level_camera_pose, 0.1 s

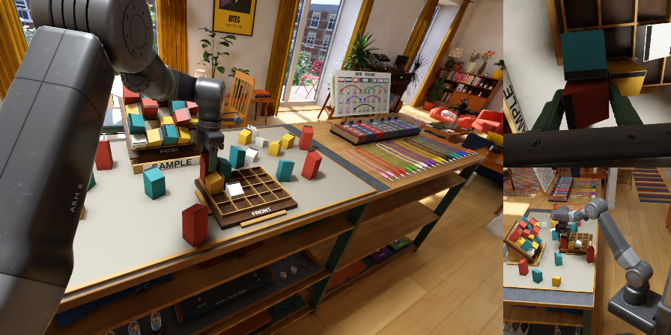R -83 406 672, 1 100 -1, 49 -1 -87, 54. Base. Camera 515, 7 51 85, 99 -14 0
R479602418501600499549499413054 B500500500

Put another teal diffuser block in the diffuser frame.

R479599418500600500549499413054
